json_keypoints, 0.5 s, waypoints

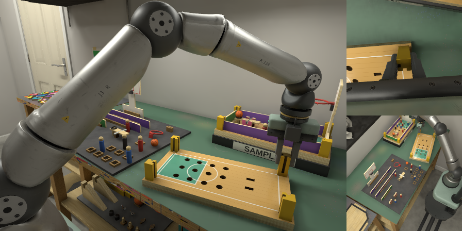R 554 -346 916, 0 0 -100, 23 -97 0, 23. Base. Camera -36 -403 1221, 76 56 -33, 60 -80 1
{"arm": {"points": [553.6, -346.6, 1035.7, 548.8, -324.9, 915.8, 558.7, -367.2, 915.6]}, "base": [0.0, 0.0, 0.000]}

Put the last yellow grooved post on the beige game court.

{"arm": {"points": [553.4, -346.5, 1024.6, 551.3, -336.2, 904.6, 555.9, -355.7, 904.6]}}
